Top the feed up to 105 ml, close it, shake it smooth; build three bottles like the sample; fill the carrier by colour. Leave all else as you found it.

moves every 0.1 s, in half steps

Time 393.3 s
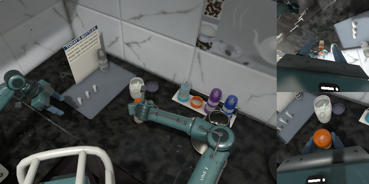C550 R495719414487571570598500518053e562665335 L415690390549587509481500598065e348673329

R500500500500500500492
hold
hold
R502500499500500500492
hold
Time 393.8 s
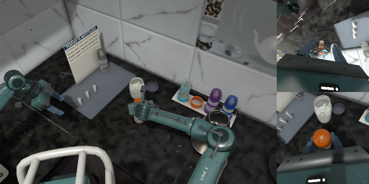C550 R495719414487571570598500518050e563665335 L415690390549587509481500598065e348673329

R500500500
hold
hold
hold
R501476502
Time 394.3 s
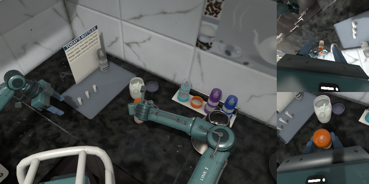C550 R495719414487571570598500518050e563665335 L415690390549587509481500598065e348673329

R507454502500504500500
R528448506500510500500
R550456509500514500500
R579464516500522500500
R600468520500530500500
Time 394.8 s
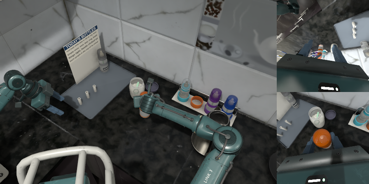C550 R505708416495571570600500507050e566661331 L415690390549587509481500598065e348673329

R614468522500536500500e524488476
R620468523502540499500e520484477
R621472524502544499500
R621474524500546500500
R621478524500546500500
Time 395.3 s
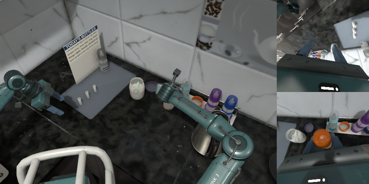C550 R537700423521571567595500470050e571659326 L415690390549587509481500598065e348673329

R619484528502544499500
R617496532500542497500e486502514
R611508537499538498500e477508523
R595524540500532500500e474520528
R577534539502524499500e471526531
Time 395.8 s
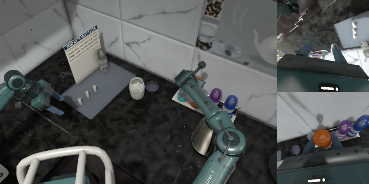C550 R567701432544571555578500437050e567661330 L415690390549587510481500598065e348673329

R553534532502516499500e473522527
R531528524502510499500
R513516513
hold
hold
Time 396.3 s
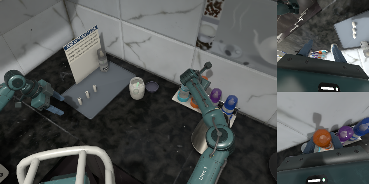C550 R575707437549570551572500431050e562665335 L415690390549587509481500598065e348673329

hold
hold
R498512501498500501500
R498524501
R498530501
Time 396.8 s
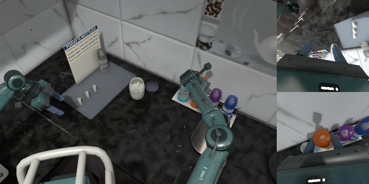C550 R575709437549571551572500431050e562666335 L415690390549587509481500598065e348673329

R500524500
R500514497
hold
R500500500
hold
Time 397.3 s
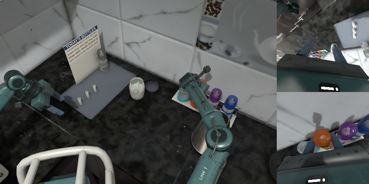C550 R575712437549571551572500431050e563668335 L415690390549587509481500598065e348673329

hold
hold
R500510500
R500522500
R500528500
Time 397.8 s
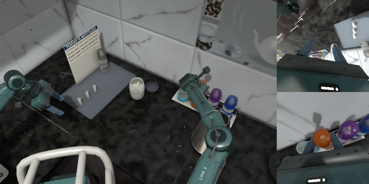C550 R575715437549571551572500431050e562669336 L415690390549587509481500598065e348673329

R500524500500500500514
R500516500
hold
hold
hold
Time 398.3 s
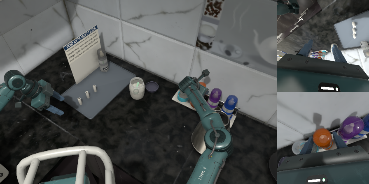C550 R575718437549571551572500431064e562670336 L415690390549587509481500598065e348673329

hold
R493478495
R487454487
R482440481
R480440475
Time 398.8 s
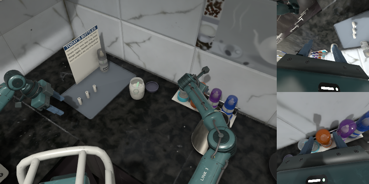C550 R573710435549571551572500431064e564666334 L415690390549587509481500598065e348673329

R473442453e526460469
R465442426500500500503e540454453
R457442407e545458444
R452444398e542466444
R455450401e535472447
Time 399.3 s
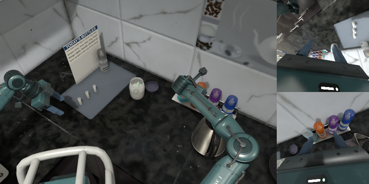C550 R563695415549571552573500431067e574656322 L415690390549587509482500598065e348673329

R459454410
R470466430
R479478451
R489490476
hold
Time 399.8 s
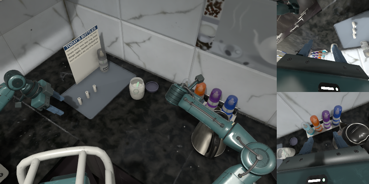C550 R555686398549571551573500431067e579652314 L415690390549587509481500598065e348673329

hold
hold
hold
hold
hold
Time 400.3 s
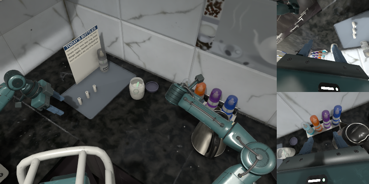C550 R555686398549571551573500431067e578652314 L415690390549587509481500598065e348673329

hold
hold
hold
hold
hold
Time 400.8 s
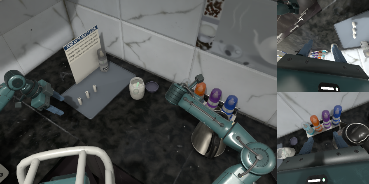C550 R555686398549571551573500431067e578652314 L415690390549587509481500598065e348673329

hold
hold
hold
hold
hold
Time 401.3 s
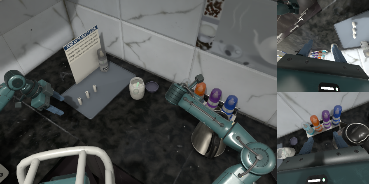C550 R555686398549571551573500431067e578652314 L415690390549587509481500598065e348673329

done
